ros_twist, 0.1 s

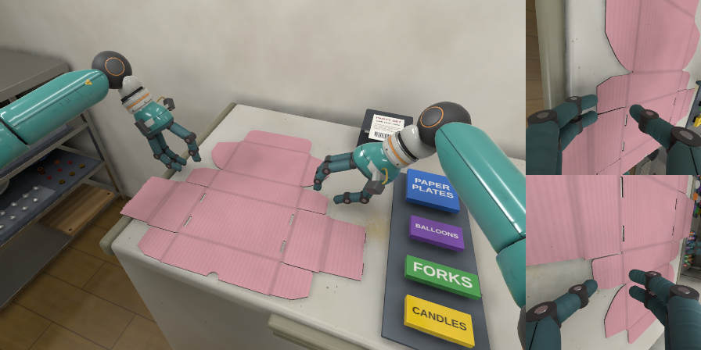R 647 -151 832, -1 62 -79, -1 79 62, 39, tips 0 -29 145, 12 27 146, -12 27 146. L 643 182 828, 0 -55 -84, 1 -84 55, 39, tips 0 29 145, 12 -27 146, -12 -27 146. Base. Camera 194 -158 1269, 70 24 -68, 32 -95 0

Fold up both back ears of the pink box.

right_twist: {linear: {x: 0.001, y: 0.003, z: -0.062}, angular: {x: 0.00, y: 0.00, z: 0.00}}
right_gripper: {position: 0.039}
right_thumb: {thumb_x: 0.000, thumb_y: 0.000, thumb_z: 0.000}
right_index: {index_x: 0.000, index_y: 0.000, index_z: 0.000}
right_middle: {middle_x: 0.000, middle_y: 0.000, middle_z: 0.000}
left_twist: {linear: {x: 0.008, y: -0.008, z: -0.063}, angular: {x: 0.00, y: 0.00, z: 0.00}}
left_gripper: {position: 0.040}
left_thumb: {thumb_x: 0.000, thumb_y: 0.000, thumb_z: 0.000}
left_index: {index_x: 0.000, index_y: 0.000, index_z: 0.000}
left_middle: {middle_x: 0.000, middle_y: 0.000, middle_z: 0.000}
cmd_vel: {linear: {x: 0.000, y: 0.000}, angular: {z: 0.00}}
